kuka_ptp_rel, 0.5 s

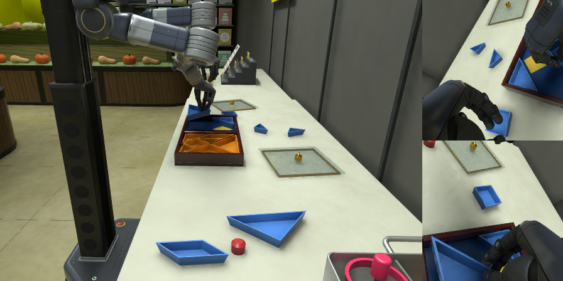R joints -3 75 -107 95 39 -61 72, 360 150 98, -3 -4 -100, 72 69 -4, 0, tips 14 41 124, 24 52 125, 6 53 125, -10 43 56, -22 42 51. L joints -16 93 101 114 -65 -101 -133, 375 330 197, -7 5 -100, -81 58 8, 14, tips 15 -33 124, 23 -61 125, 7 -62 126, -10 -40 66, -22 -39 59. Torso joints 630. Base. Camera 426 -1132 445, -2 93 -36, 100 3 1

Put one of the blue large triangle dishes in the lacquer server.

R: PTP_REL {A1 -1.98, A2 -4.65, A3 -2.95, A4 -4.49, A5 -5.54, A6 0.71, A7 4.55}
L: PTP_REL {A1 -0.02, A2 0.06, A3 -0.09, A4 0.02, A5 -0.08, A6 -0.05, A7 0.03}
L: GRIP(13.6)
